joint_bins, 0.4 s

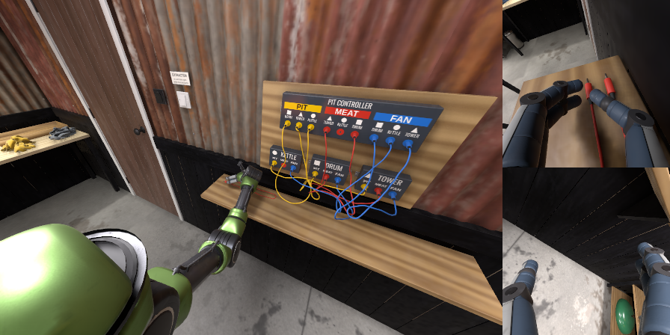R joints 6 -40 132 18 -63 27, 383 -244 738, 85 -24 -47, 23 -63 74, 126, tips 0 -75 146, 12 74 147, -12 74 147. L joints 10 40 67 -29 -62 132, 742 509 896, -2 86 -51, 93 -17 -32, 9, tips 0 13 144, 12 -13 146, -12 -13 146. Torso joints 491. Base. Head 27 34. Camera 111 41 1515, 73 38 -57, 46 -89 0

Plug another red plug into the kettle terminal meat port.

128 128 128 128 128 128 255 128 128 128 128 128 128 128 128 128 130 128 120 127 135 131 24 128 133 131 128 123 130 128 124 130 128 128 128 128 128 128
